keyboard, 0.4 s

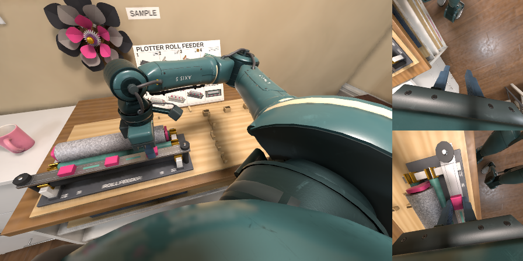R -129 325 245, -1 100 0, 27 0 -96, 23. L -446 248 -100, 0 100 0, -43 0 -90, 37. Base. Head -45 45. Camera 1295, 0 71 71, 100 0 0

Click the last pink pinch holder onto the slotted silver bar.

R> a1 f5 x23
